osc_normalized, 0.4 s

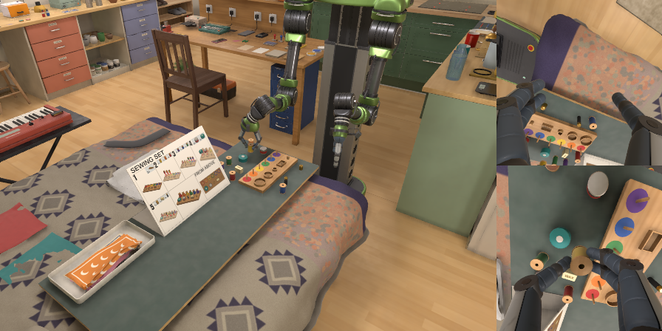R 546 -201 103, 0 0 -100, -34 94 0, 20, tips 0 -18 144, 12 19 146, -12 19 146. L 517 230 177, 1 0 -100, 94 34 1, 100, tips 0 59 146, 12 -58 146, -12 -58 146. Base. Camera 1828 672 1042, -68 -47 -56, -56 83 -1

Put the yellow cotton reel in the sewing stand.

[0.166, 0.311, -0.040, 0.000, 0.000, 0.000, 0.91, 0.000, 0.000, 0.000, 0.000, 0.000, 0.000, 0.000, 0.000, 0.000, 0.000, 0.002, -0.001, 0.000, 0.000, 0.000, -0.58, 0.000, 0.000, 0.000, 0.000, 0.000, 0.000, 0.000, 0.000, 0.000, 0.000, 0.000, 0.000]
